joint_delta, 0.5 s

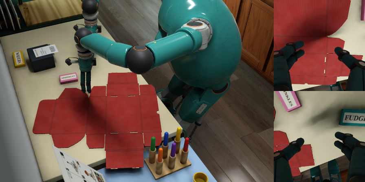R joints 121 50 -88 103 -81 80 -2, 480 -56 117, 3 -2 -100, -17 -98 1, 71, tips 0 -45 146, 12 43 147, -12 43 147. L joints 113 67 -85 102 -83 81 -40, 520 190 111, 3 2 -100, -17 -99 -2, 71, tips 0 45 145, 12 -44 147, -12 -44 147. Torso joints 405. Base. Camera 504 1281 1039, -13 -73 -67, -98 18 1

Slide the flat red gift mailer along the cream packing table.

R500501500501500500500501t500500500i500500500m500500500 L500500500501500500501501t500500500i500500500m500500500 B452584511
